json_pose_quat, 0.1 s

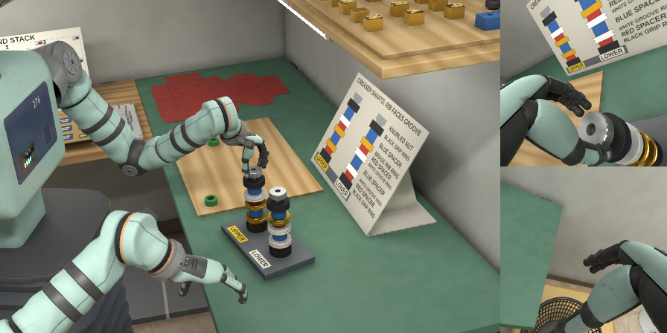R 440 -221 1057, 0 34 -94, 100 0 0, 81, tips 13 -10 103, 18 89 104, 3 90 105. L 448 316 989, 1 -2 -100, -47 -88 1, 47, tips 13 -9 104, 20 -68 106, 6 -68 106. Base. Camera 643 -1045 1765, -13 86 -49, 99 12 -6
{"right": {"position": [0.440, -0.221, 1.057], "rotation": [0.124, -0.698, -0.694, -0.123], "gripper": 0.081, "thumb": [0.013, -0.010, 0.103], "index": [0.018, 0.089, 0.104], "middle": [0.003, 0.090, 0.105]}, "left": {"position": [0.448, 0.316, 0.989], "rotation": [0.006, 0.970, -0.245, 0.009], "gripper": 0.047, "thumb": [0.013, -0.009, 0.104], "index": [0.020, -0.068, 0.106], "middle": [0.006, -0.068, 0.106]}, "base": [0.000, 0.000, 0.000]}

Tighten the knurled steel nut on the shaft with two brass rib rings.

{"right": {"position": [0.440, -0.222, 1.057]}, "left": {"position": [0.447, 0.314, 0.989], "rotation": [0.001, 0.998, -0.057, 0.002], "gripper": 0.046, "thumb": [0.013, -0.010, 0.104], "middle": [0.006, -0.068, 0.105]}}
